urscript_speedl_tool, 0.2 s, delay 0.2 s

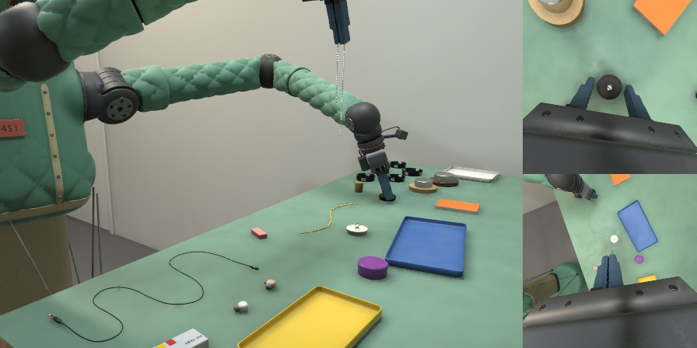R 147 -53 854, 24 93 27, 73 0 -68, 1. L 335 328 1150, 35 94 -4, -12 0 -99, 54. Camera 349, 0 23 97, 100 1 0

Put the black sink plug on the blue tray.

speedl(in_tool([0.000, 0.000, 0.000, 0.00, 0.00, 0.00]), a=5) # right
rq_move(255) # right
speedl(in_tool([0.000, 0.001, 0.000, 0.00, 0.00, 0.00]), a=5) # left
rq_move(129) # left
